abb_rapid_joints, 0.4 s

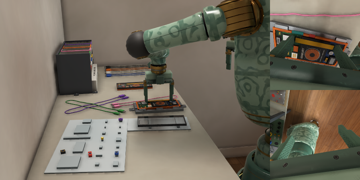R joints 102 61 -109 128 -126 91 -139, 379 -255 890, -1 0 -100, 0 -100 0, 110. L joints 80 34 -95 94 100 -91 55, 486 161 797, 0 0 -100, -57 -82 0, 99. Torso joints 295. Base. Camera -504 1121 1285, 73 -61 -31, -65 -76 -3
T_ROB_R: MoveAbsJ [101.8,61.1,-109.5,128.3,-125.9,90.9,-139.0], vmax, fine, tool0;
T_ROB_R: g_MoveTo 110.0;
T_ROB_L: MoveAbsJ [80.1,34.5,-94.8,94.5,99.5,-90.8,55.1], vmax, fine, tool0;
T_ROB_L: g_MoveTo 98.7;
Set_torso [295.4];
Set_base [0.0,0.0,0.0];

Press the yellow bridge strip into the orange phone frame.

T_ROB_L: MoveAbsJ [80.8,34.8,-94.8,95.3,100.4,-91.5,55.6], vmax, fine, tool0;
